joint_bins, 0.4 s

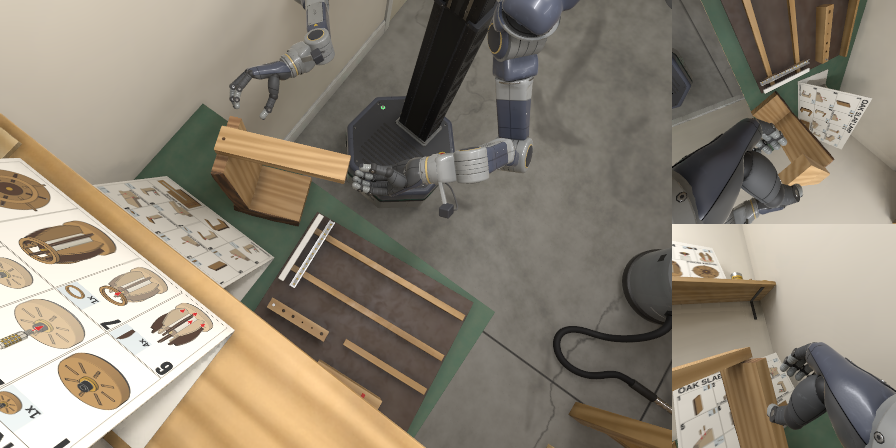R joints 55 34 -87 114 -40 -60 115, 577 -162 1137, 87 30 -39, 47 -72 50, 52, tips 15 13 124, 21 80 125, 4 80 125, -13 81 122, -28 83 109. L joints 56 44 -45 107 77 -79 142, 536 164 1185, 55 -82 15, -21 4 98, 62, tips 15 -8 124, 21 -85 125, 4 -85 125, -13 -86 122, -28 -88 109. Torso joints 655. Base. Camera 819 352 2103, -17 -16 -97, -68 73 0

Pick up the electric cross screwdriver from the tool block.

192 103 82 116 109 198 182 139 128 128 128 128 128 128 128 128 128 128 128 128 128 128 128 128 128 128 128 128 128 128 166 128 128 128 128 128 128 128 128 128 128 128 128 128 128 128 128 128 128 128
